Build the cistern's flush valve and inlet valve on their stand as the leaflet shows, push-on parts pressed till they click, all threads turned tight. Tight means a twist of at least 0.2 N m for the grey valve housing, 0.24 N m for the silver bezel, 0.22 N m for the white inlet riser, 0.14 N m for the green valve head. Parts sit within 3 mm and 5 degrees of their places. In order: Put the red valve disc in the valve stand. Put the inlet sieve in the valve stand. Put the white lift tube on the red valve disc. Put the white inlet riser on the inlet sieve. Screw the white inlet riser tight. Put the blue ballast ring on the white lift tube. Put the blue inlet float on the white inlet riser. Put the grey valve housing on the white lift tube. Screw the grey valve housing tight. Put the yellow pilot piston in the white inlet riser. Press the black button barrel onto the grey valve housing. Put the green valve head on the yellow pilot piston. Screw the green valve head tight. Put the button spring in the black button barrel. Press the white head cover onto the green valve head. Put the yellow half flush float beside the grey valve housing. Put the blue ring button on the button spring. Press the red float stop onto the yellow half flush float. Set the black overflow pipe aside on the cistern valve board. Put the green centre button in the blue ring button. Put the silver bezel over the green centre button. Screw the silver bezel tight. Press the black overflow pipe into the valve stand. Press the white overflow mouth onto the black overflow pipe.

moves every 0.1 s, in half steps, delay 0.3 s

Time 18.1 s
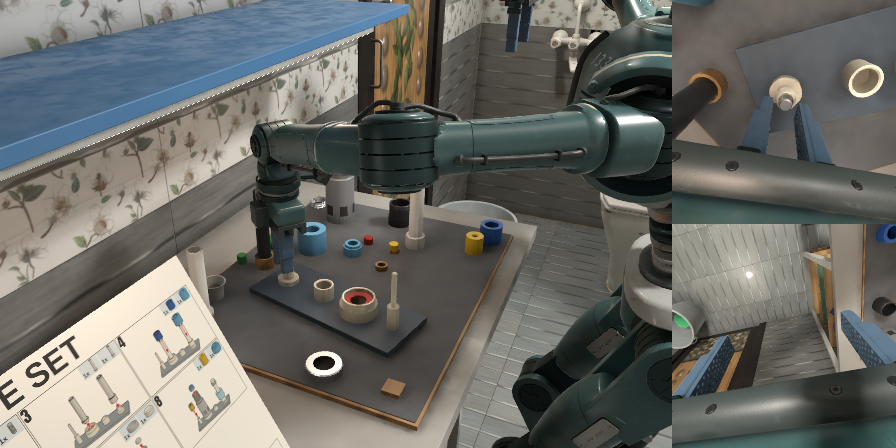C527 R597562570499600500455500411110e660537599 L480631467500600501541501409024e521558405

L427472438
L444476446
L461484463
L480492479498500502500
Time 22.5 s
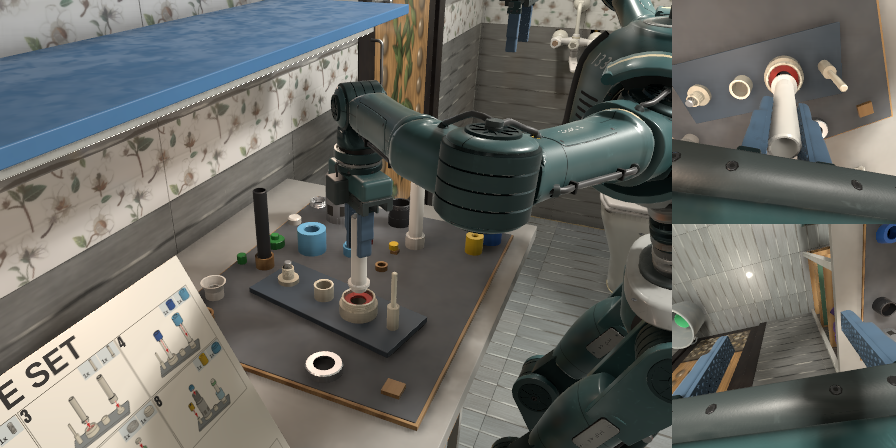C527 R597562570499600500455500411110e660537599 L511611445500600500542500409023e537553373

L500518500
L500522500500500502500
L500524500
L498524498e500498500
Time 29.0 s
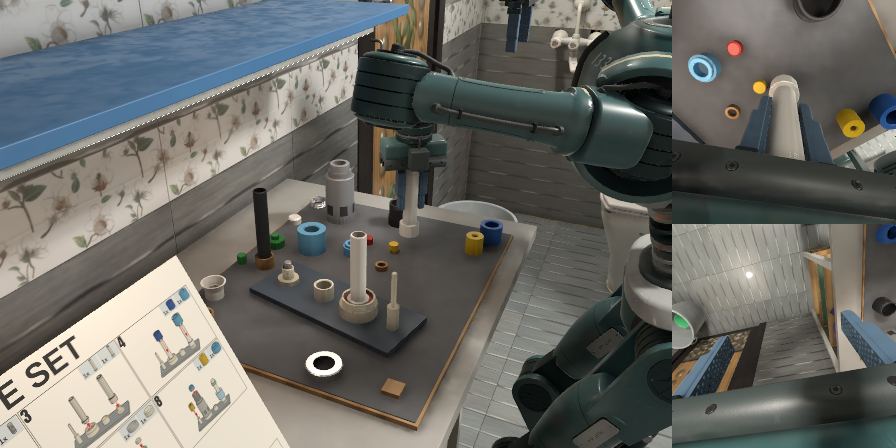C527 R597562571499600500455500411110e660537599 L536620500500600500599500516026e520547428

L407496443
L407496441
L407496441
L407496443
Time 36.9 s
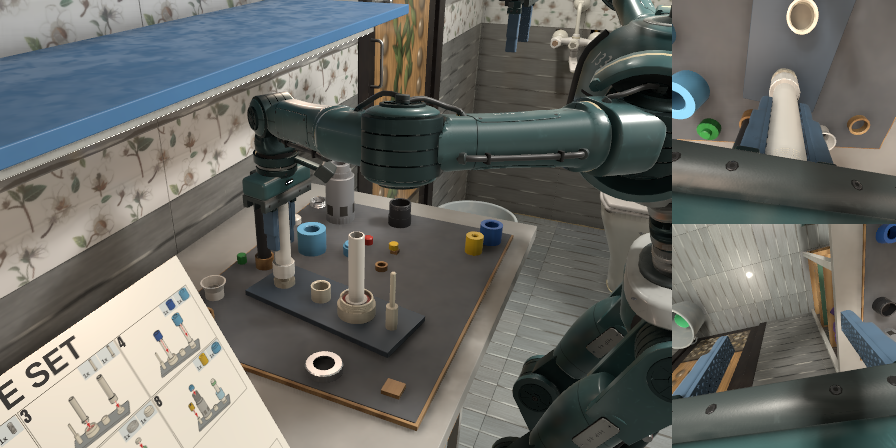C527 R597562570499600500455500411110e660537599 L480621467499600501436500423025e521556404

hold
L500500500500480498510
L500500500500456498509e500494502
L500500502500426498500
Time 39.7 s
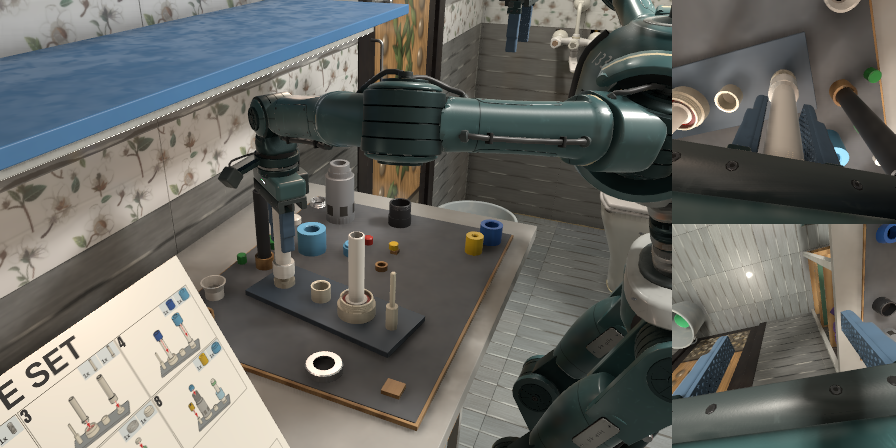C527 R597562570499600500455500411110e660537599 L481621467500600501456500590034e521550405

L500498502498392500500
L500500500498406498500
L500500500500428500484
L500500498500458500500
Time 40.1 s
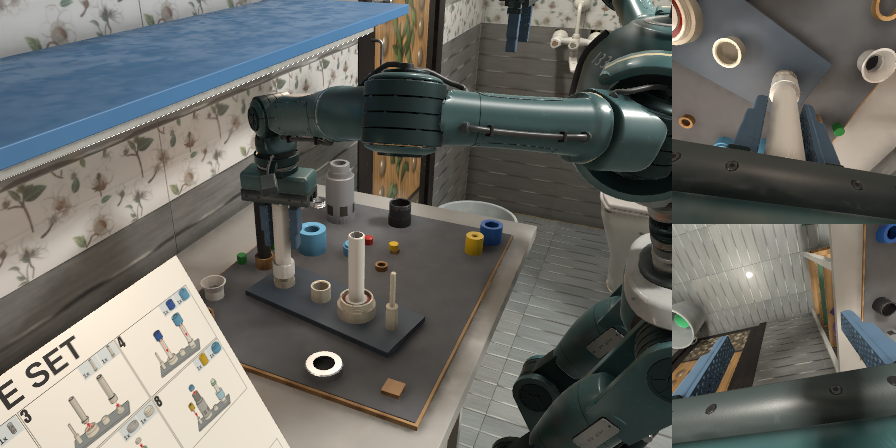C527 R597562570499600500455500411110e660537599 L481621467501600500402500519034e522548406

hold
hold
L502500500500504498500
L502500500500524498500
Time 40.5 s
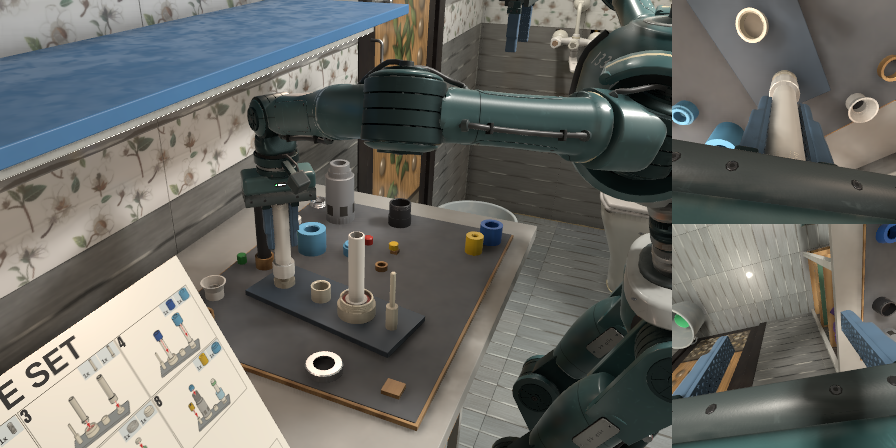C527 R597562570499600500455500411110e660537599 L481621467500600500403500475026e522547406

L502500500500548498490
L502500500500578498500
L502500500502600498500
L500500498502610498500
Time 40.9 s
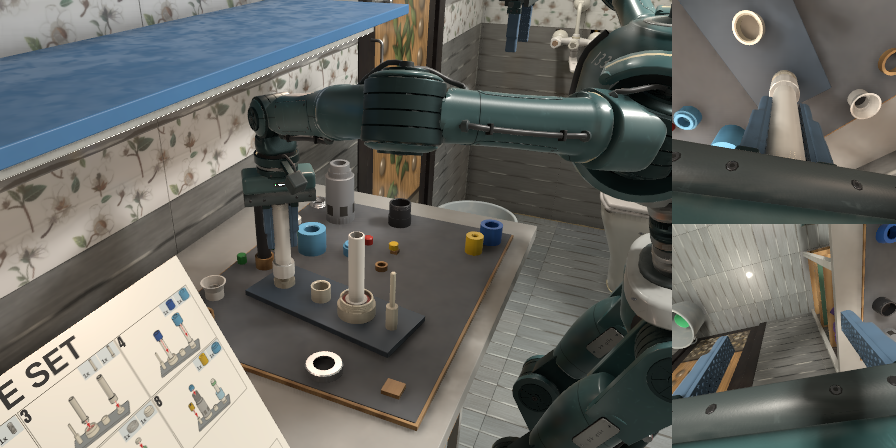C527 R597562570499600500455500411110e660537599 L481621467500600500401500487025e522547406

L500500500502612498500e500502500
L500500500502612498500
L500500500502612498500
L500500500502612498500
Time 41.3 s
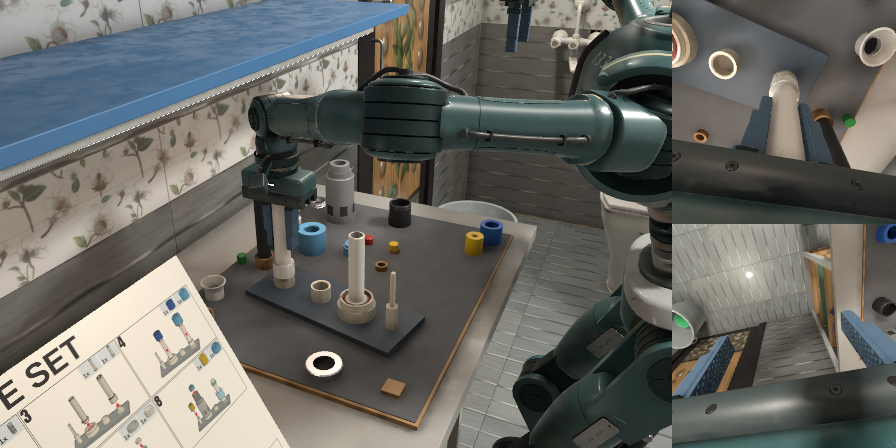C527 R597562570499600500455500411110e660537599 L481621467500600500417500555025e522549405

L500500500502612498500
L500500500502612498500
L500500500502612498500
L500500502502612498500e500502500
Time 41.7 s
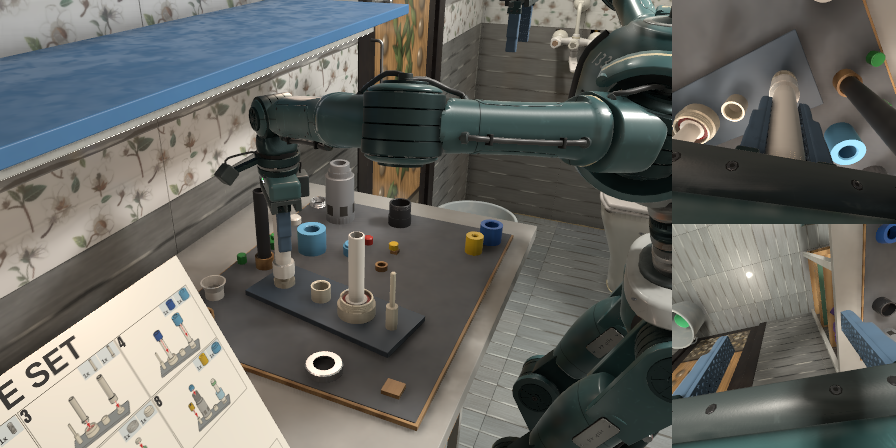C527 R597562570499600500455500411110e660537599 L481621466500600500484500599025e522550405

L500500502502612498500
L500500502502612498500
L500500502502612498500
L500500502502612498500
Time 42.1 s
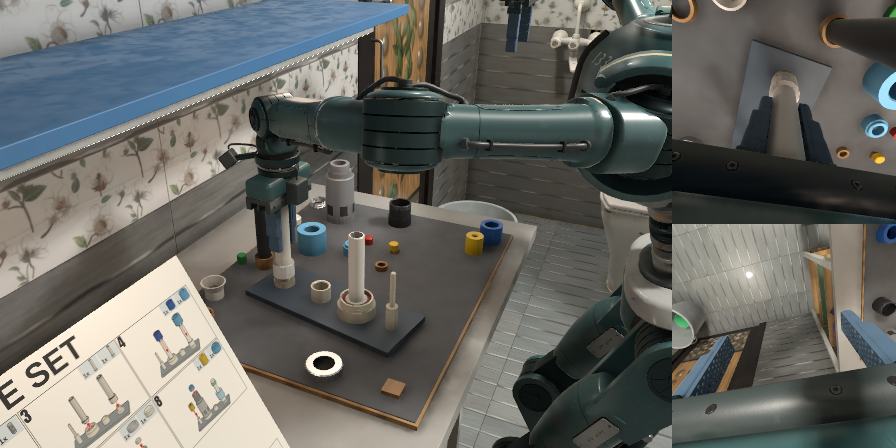C527 R597562570499600500455500411110e660537599 L481621466500600500561500579025e521552404

L500500502502612498500
L500500502502612498500e498500504
L502500502502614498500
L502500504502614498500
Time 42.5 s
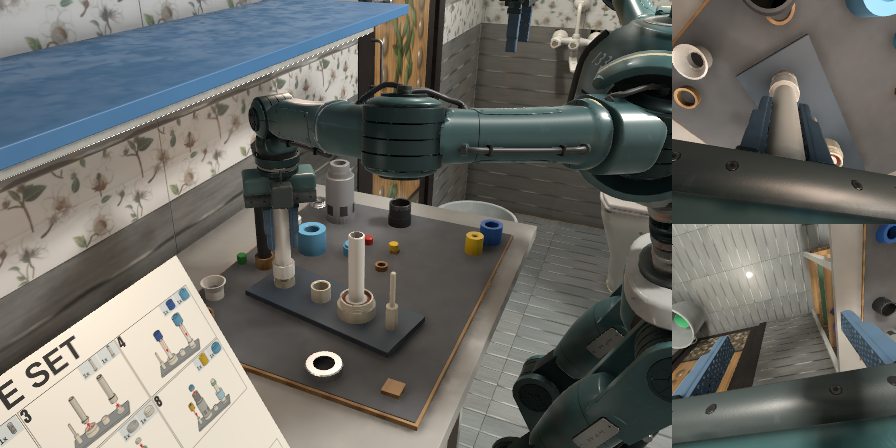C527 R597562570499600500455500411110e660537599 L481621466500600500600500510025e521553404

L502500502502612498500
L502500502502612498500
L502500502500612498500
L502500502500612498500e500498502
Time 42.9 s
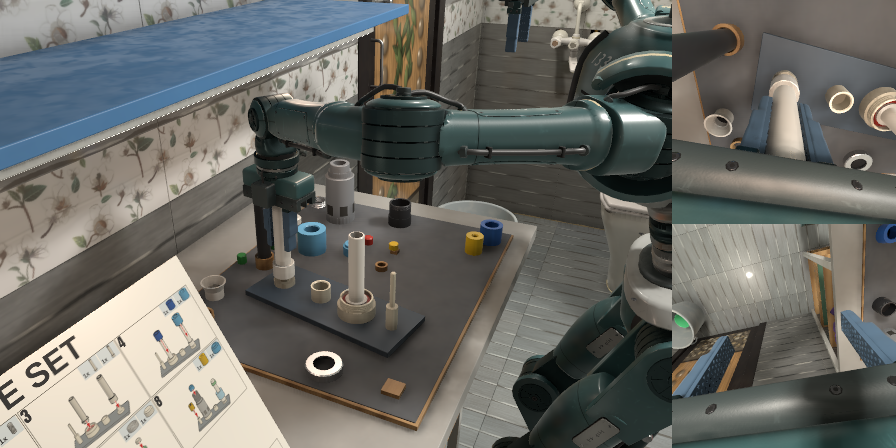C527 R597562570499600500455500411110e660537599 L481621466500600500575501434025e521554404

L504500502502612498500
L504500502500612498500
L504500500500610498500
L504500500502592498500
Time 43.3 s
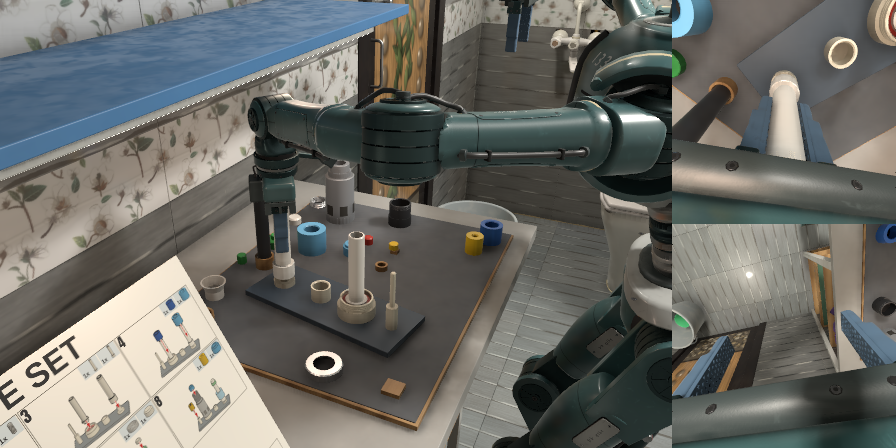C527 R597562570499600500455500411110e660537599 L481621466500600501503501400025e521555404

L502500500500566498500
L502500500500536498500
hold
hold
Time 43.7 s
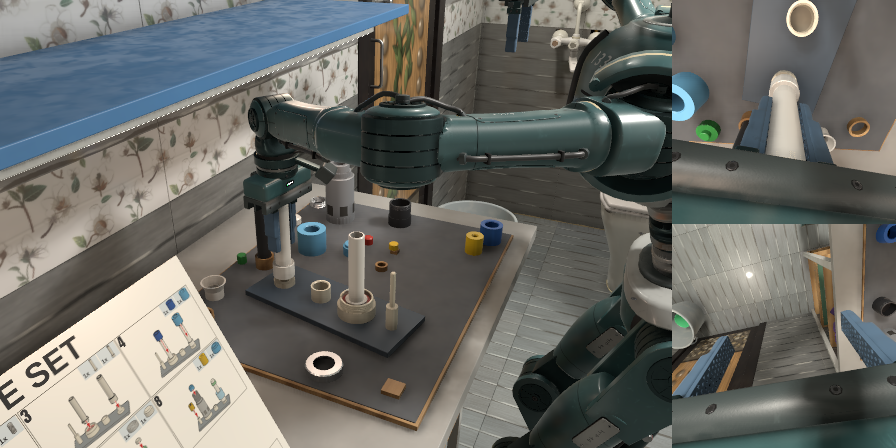C527 R597562570499600500455500411110e660537599 L481621467500600501441500419025e521556403

hold
L502500500500480498510
L502500500500456498509
L502500500500426498500
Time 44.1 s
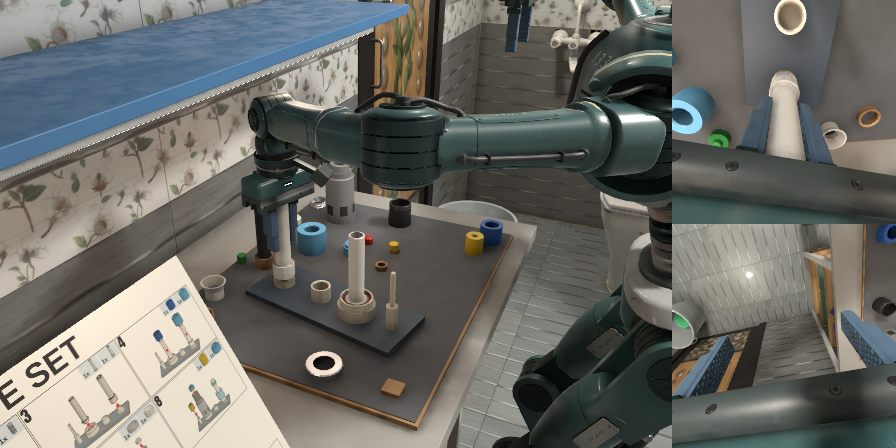C527 R597562570499600500455500411110e660537599 L481621467500600501429500430025e521556403

L500500500500404498500e500492502
L500500500498392498500
L500498500498388500500
L500500500498388500500
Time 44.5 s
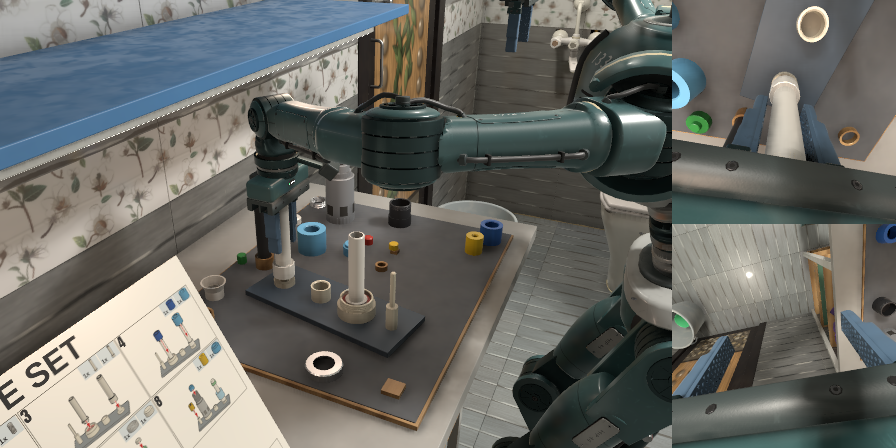C527 R597562570499600500455500411110e660537599 L481621467501600501462501408034e521556403

L500500498500388500500
L500500500500388500500e500494500
L500500500498388500500
L500500500498388500500
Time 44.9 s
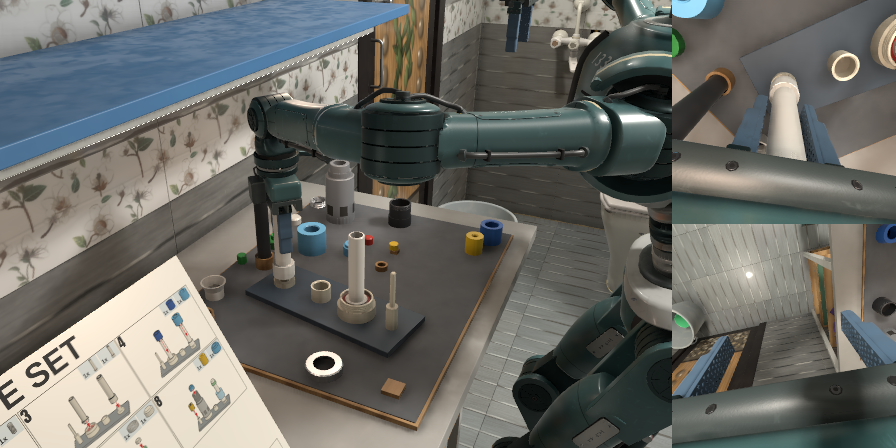C527 R597562570499600500455500411110e660537599 L481621467501600500541500409034e521555404

L500500500498388500500
L500500500500388500500e500488502
L500500500500388500500
L500500500498388500500
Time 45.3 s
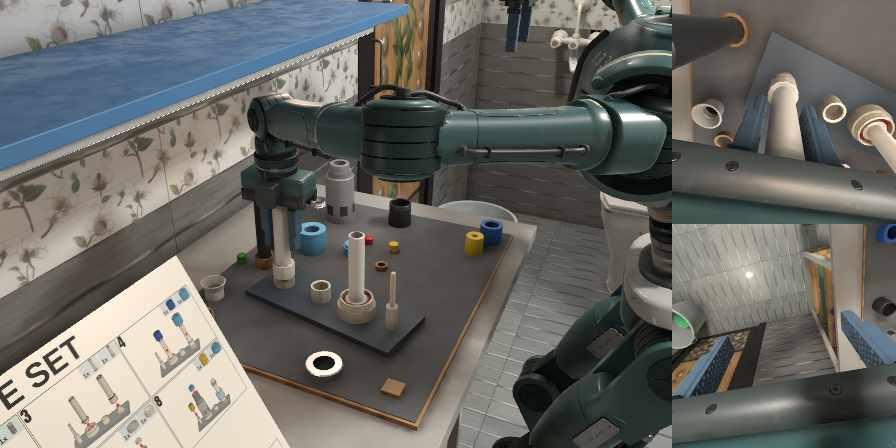C527 R597562570499600500455500411110e660537599 L481621467501600500595499468034e521554404

L500500500498388500500
L500500500498388500500
L500500500500388500500
L500500500500388500500
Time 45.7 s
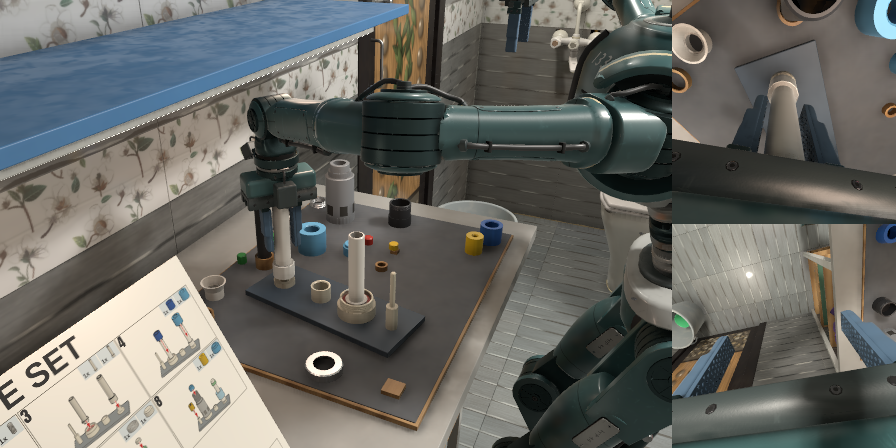C527 R597562570499600500455500411110e660537599 L481621467501600500593499538034e521552404

L500500500498388500500e500490504
L500500500498388500500
L500498500498390500500
L500500500498390498500
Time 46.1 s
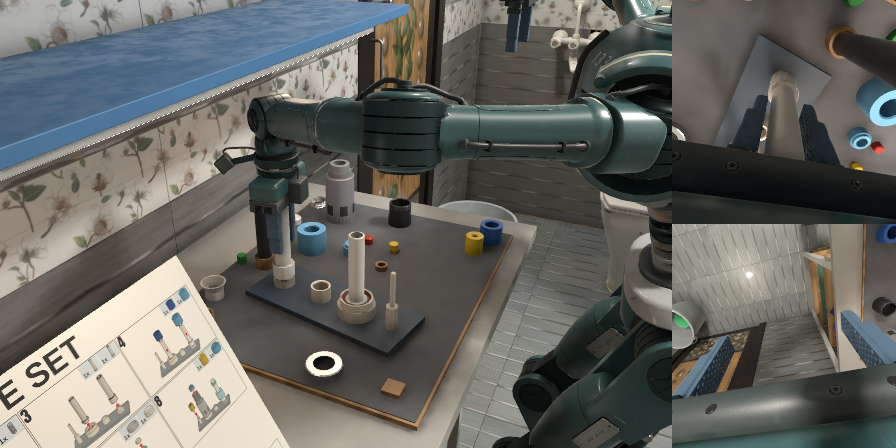C527 R597562570499600500455500411110e660537599 L481621466501600501526499597034e521552404

L500500500500388500500
L500500500498388500500e500490504
L500500500498388500500
L500500502498388500500
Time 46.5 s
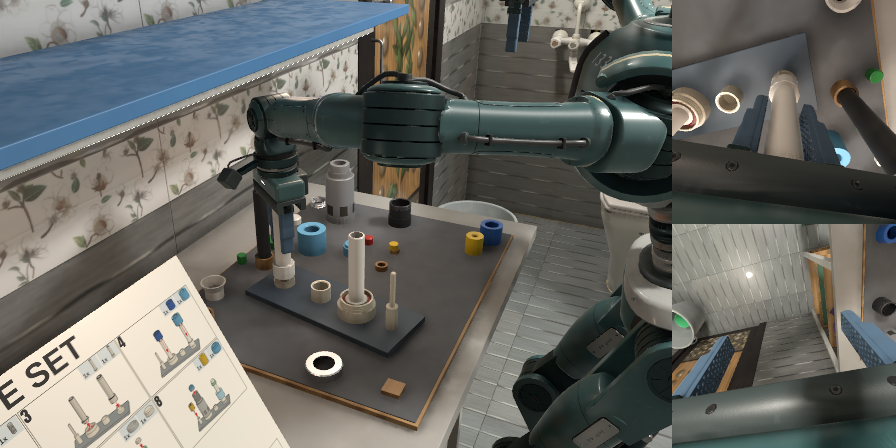C527 R597562570499600500455500411110e660537599 L481621467501600500447500585034e521550405

L500500500500390500500
L500500500500406500500
L500500498500428500500
L500500500500460500500
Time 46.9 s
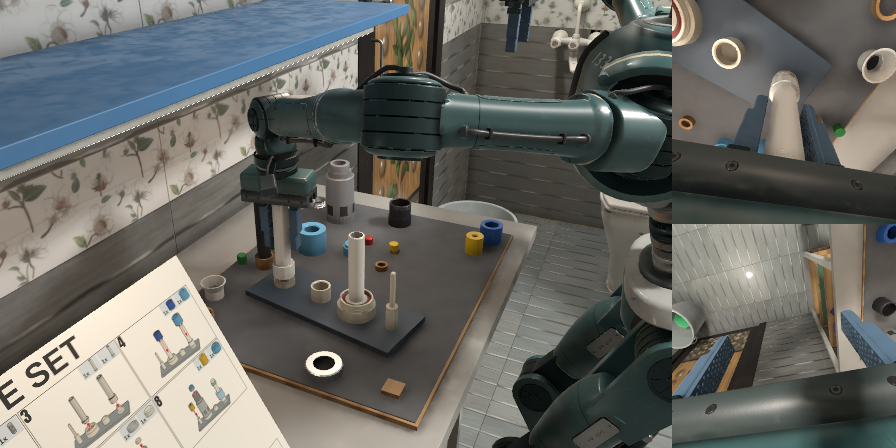C527 R597562570499600500455500411110e660537599 L481621467501600500402501520034e521549406

hold
L500500500500498500500
L500500500500500500484
hold
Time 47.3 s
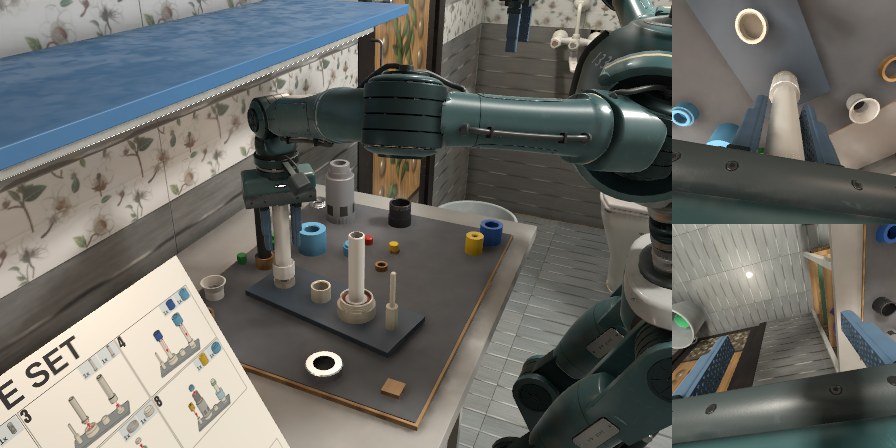C527 R597562570499600500455500411110e660537599 L481621467501600501403501476034e522548405

hold
L502500500500500498500
L502500500500504498500
L502500500500524498500e498496506
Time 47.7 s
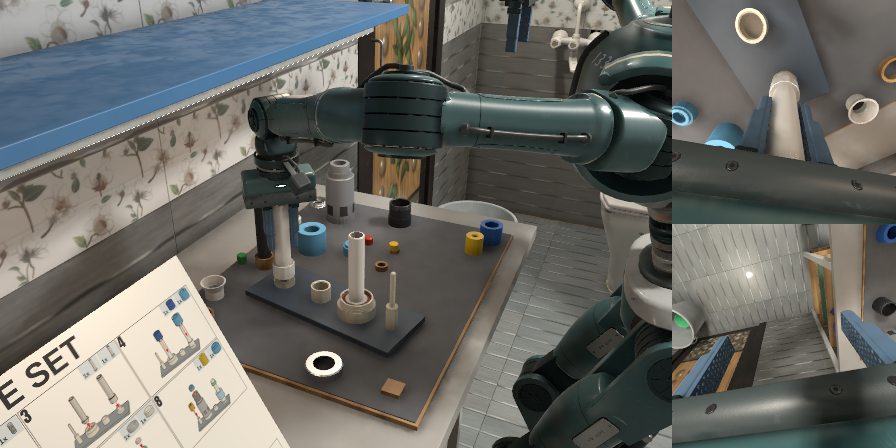C527 R597562570499600500455500411110e660537599 L481621466500600501403500476025e522548405

L502500500500548498490
L502500500500576498500
L502500500500600498500
L500500500502610498500
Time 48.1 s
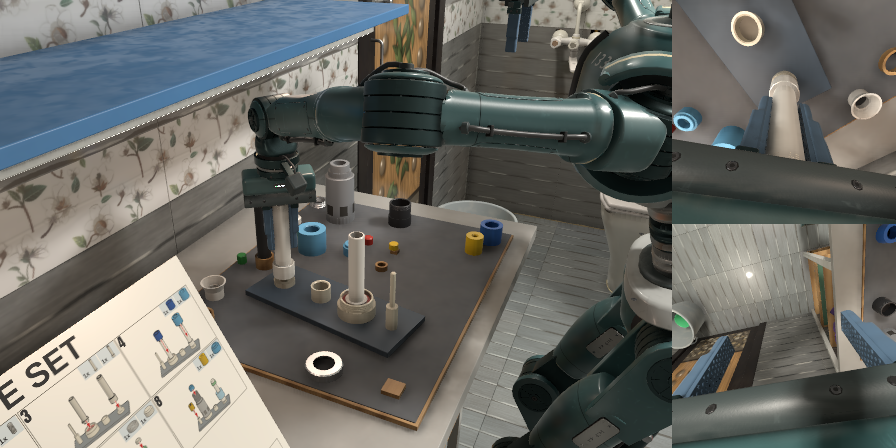C527 R597562570499600500455500411110e660537599 L481621466500600501402500483025e522548405

L500500500502612498500
L500500500502612498500
L500500500502612498500e500502500
L500500500502612498500
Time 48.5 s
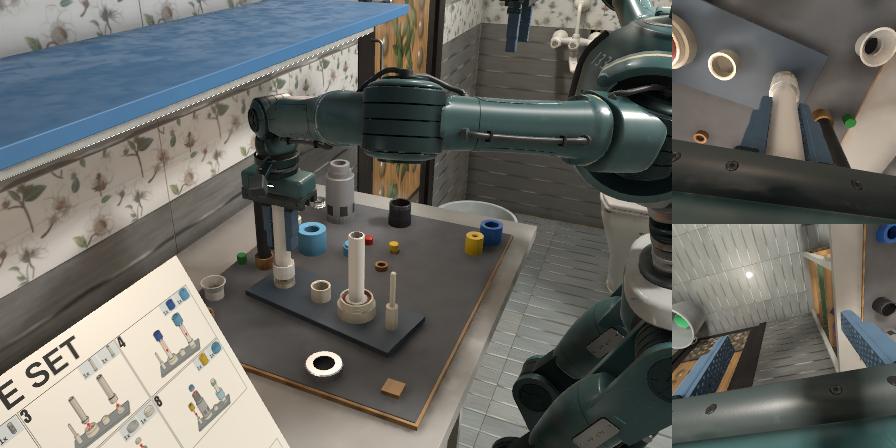C527 R597562570499600500455500411110e660537599 L481621466500600500417500556025e522549405

L500500502502612498500
L500500502502612498500
L500500502502612498500
L500500502502612498500
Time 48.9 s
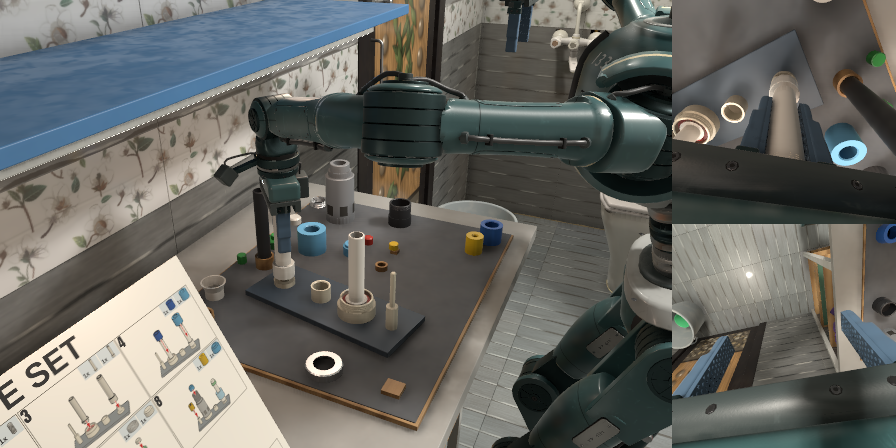C527 R597562570499600500455500411110e660537599 L481621466500600500484500599025e521550405

L500500502502612498500e500502500
L500500502502612498500
L500500502502612498500
L500500502502612498500
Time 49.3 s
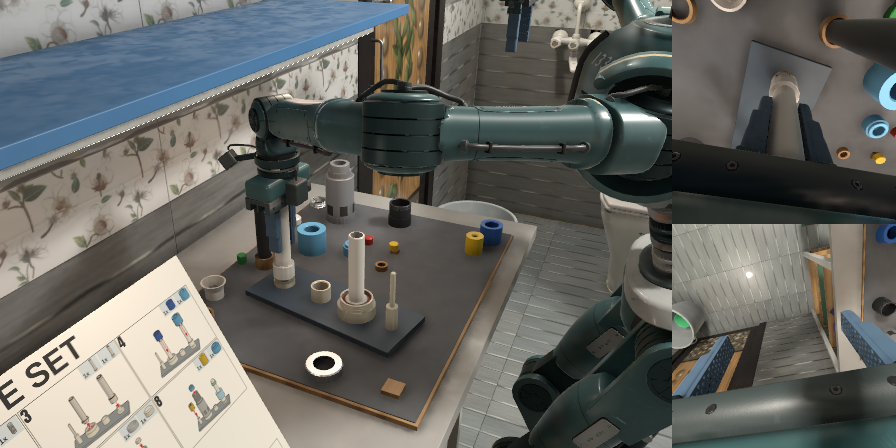C527 R597562570499600500455500411110e660537599 L481621466500600500553500585025e521552404

L502500502502612498500
L502500502502612498500e498504502
L502500502502612496500
L502500502502612496500
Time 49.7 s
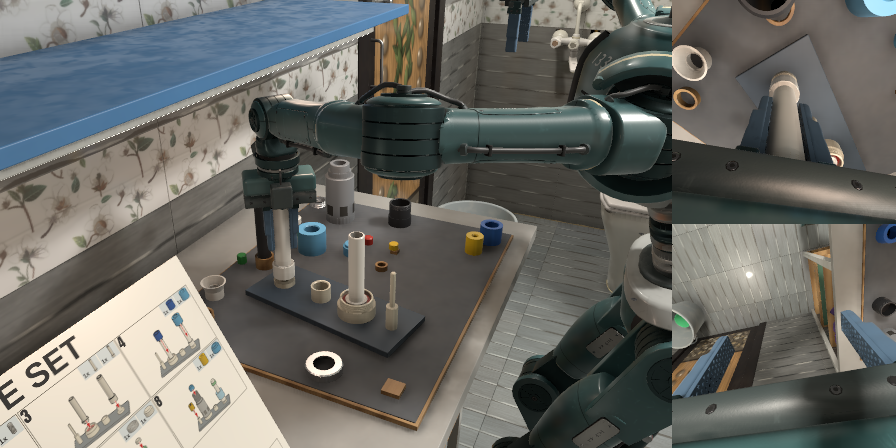C527 R597562570499600500455500411110e660537599 L481621466500600500600500509025e521553404

L502500502502612496500
L502500502502612496500e500498502
L502500502502612496500
L502500502502612496500
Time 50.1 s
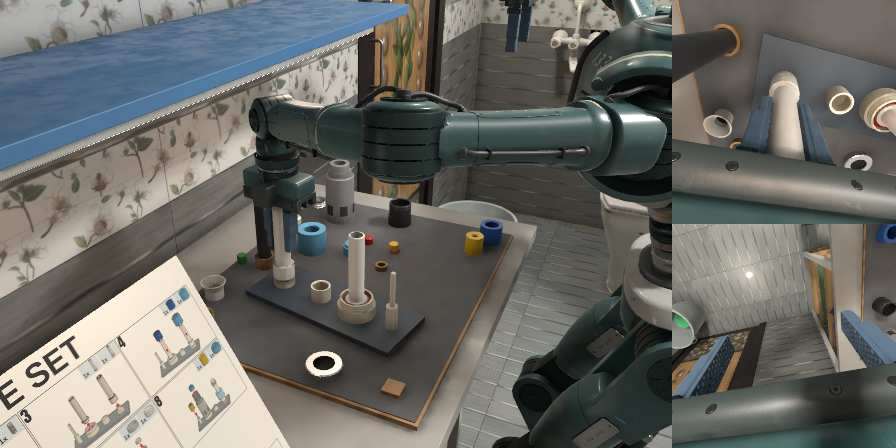C527 R597562570499600500455500411110e660537599 L481621466499600500575501434025e521554404

L502500502502612496500
L502500500500614496500
L502500500500610496500
L502500500500590496500
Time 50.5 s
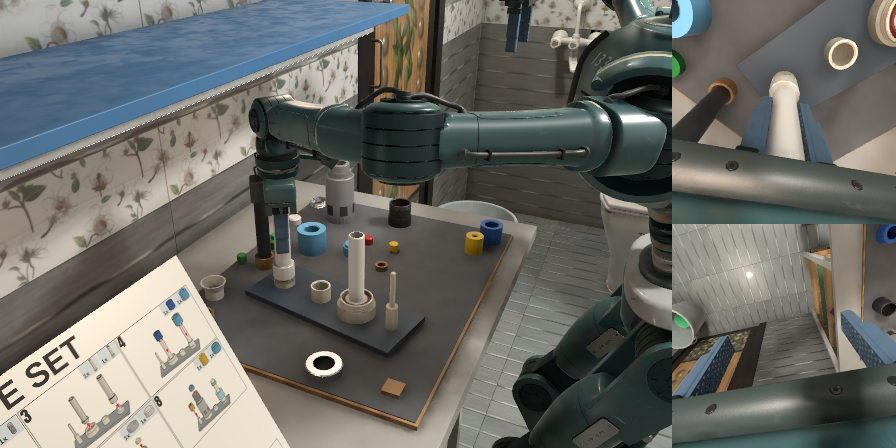C527 R597562570499600500455500411110e660537599 L481621466499600500513501401025e521554404

L502500500500566496500
L502500500500536496500
hold
hold
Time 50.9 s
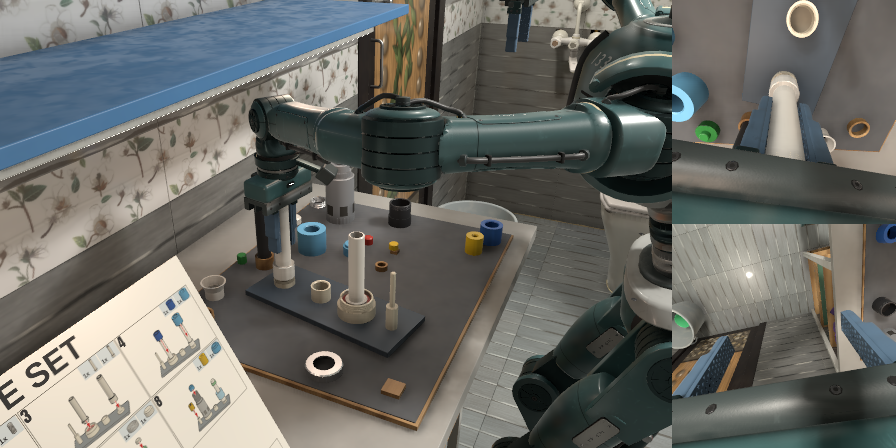C527 R597562570499600500455500411110e660537599 L481622467500600501437500423025e521556403

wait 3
L504500500
hold
hold
L504500500500482496510
L504500500500458496509e500494502
L504500500500426496500
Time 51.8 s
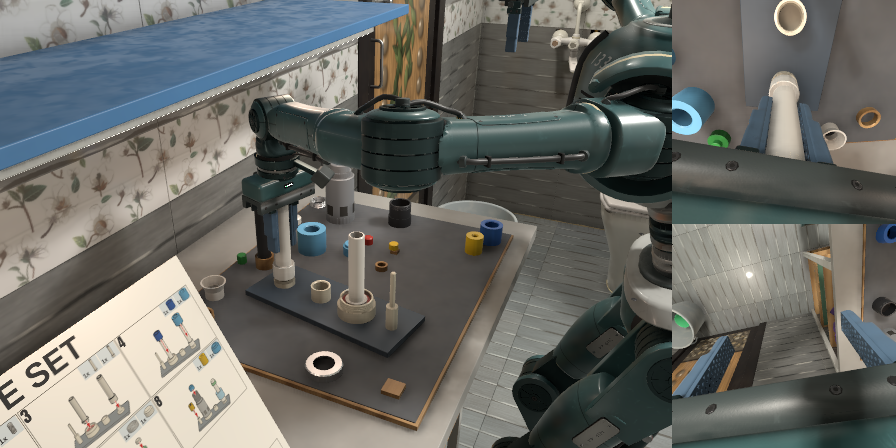C527 R597562570499600500455500411110e660537599 L481622467500600501429500430025e521556403

L500498500498402498500
L500500500498390500500
L500500500498388500500
L500500498500388500500e500492500
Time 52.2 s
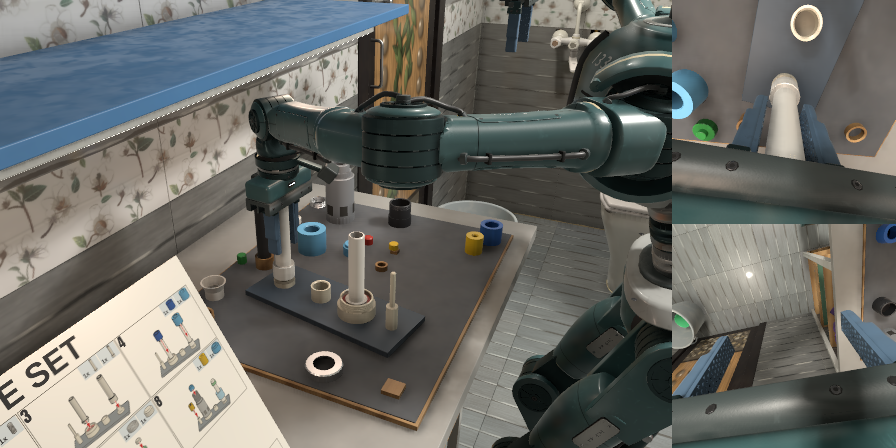C527 R597562570499600500455500411110e660537599 L481622467501600501453501412034e521555403

L500500500500388500500
L500500500498390500500
L500500500498390500500
L500500500500388500500
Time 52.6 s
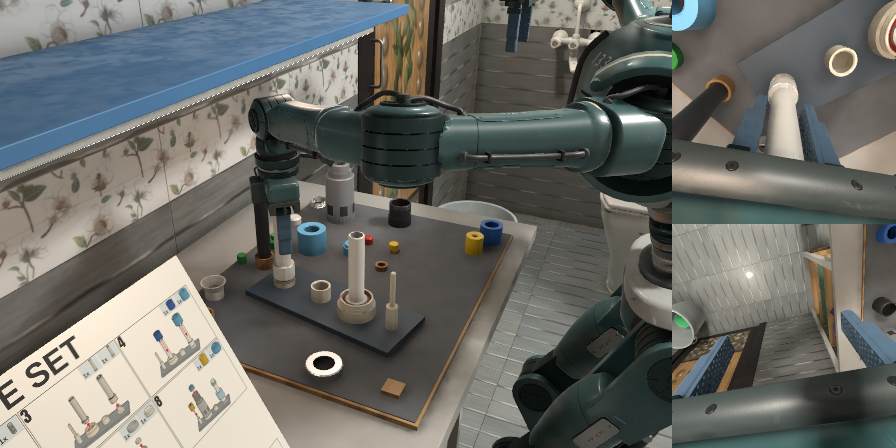C527 R597562570499600500455500411110e660537599 L481621466501600500522500402034e521555404

L500500500500388500500e502492498
L500500500500388500500
L498500500498388500500
L500500500498388500500
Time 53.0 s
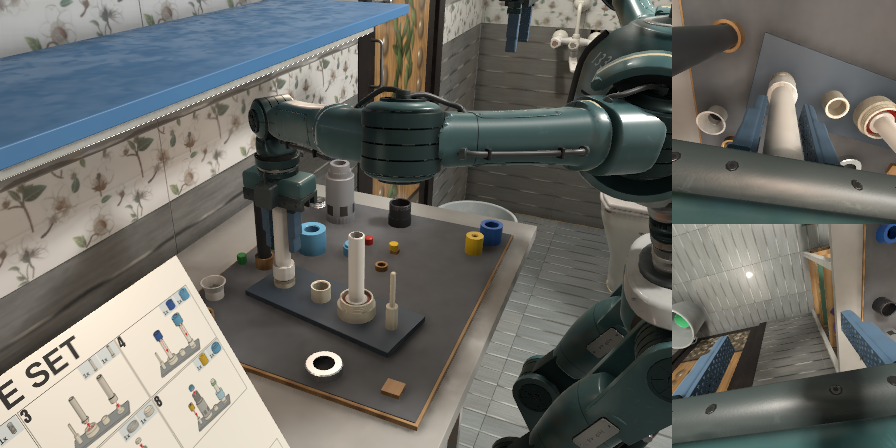C527 R597562570499600500455500411110e660537599 L481622466501600500591500458034e521554404

L500500500498388500500
L500500500500388500500e500490502
L500500500500388500500
L500498500498388500500
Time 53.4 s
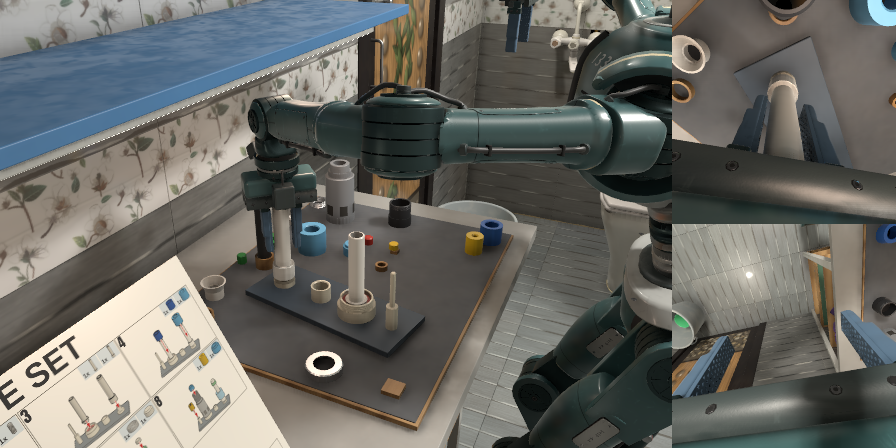C527 R597562570499600500455500411110e660537599 L481622466501600500593499538034e521553404

L500500500498390498500
L500500500500388500500
L500500500498388500500e502490500
L500500500498388500500
